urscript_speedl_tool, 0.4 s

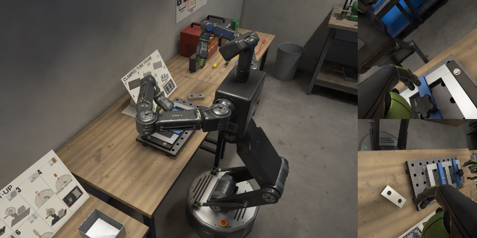R 137 822 1512, -28 91 32, 5 35 -94, 67, tips 15 6 124, 24 88 126, 7 88 126, -10 40 66, -21 39 59. L -68 928 1074, -2 100 3, -89 -3 45, 65, tips 15 -7 124, 24 -86 126, 6 -86 125, -10 -40 65, -21 -39 59. Base. Camera 1892, 0 65 76, 100 -1 0

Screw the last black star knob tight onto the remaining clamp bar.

speedl(in_tool([0.008, -0.042, 0.035, 0.02, 0.29, 0.65]), a=5) # right
rq_move(74) # right
set_thumb([0.000, 0.000, 0.000]) # right
set_index([0.000, 0.000, 0.000]) # right
set_middle([0.000, 0.000, 0.000]) # right
set_ring([0.000, 0.000, 0.000]) # right
set_little([0.000, 0.000, 0.000]) # right
speedl(in_tool([0.097, 0.023, -0.093, -0.32, -0.10, -0.53]), a=5) # left
rq_move(84) # left
set_thumb([0.000, 0.000, 0.000]) # left
set_index([0.000, 0.000, 0.000]) # left
set_middle([0.000, 0.000, 0.000]) # left
set_ring([0.000, 0.000, 0.000]) # left
set_little([0.000, 0.000, 0.000]) # left
set_base([0.000, 0.000, 0.000])
